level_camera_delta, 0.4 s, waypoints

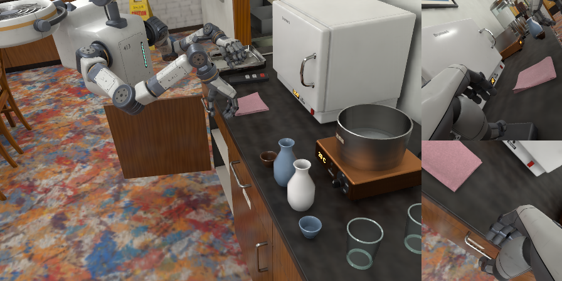R -29 605 1083, -23 97 -7, 94 24 24, 28, tips 15 25 124, 21 68 125, 4 69 125, -12 69 122, -28 71 109. L 41 606 1500, 30 81 -51, -41 59 70, 42, tips 15 -18 124, 21 -75 126, 4 -75 126, -12 -76 122, -28 -78 110. Camera 1494, -5 55 83, 100 10 0

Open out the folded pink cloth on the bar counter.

R490497491506475497501t500500500i500501500m500500499r500500500l500500500 L523512448521504511499t500500501i500500500m500500500r500500500l500500500
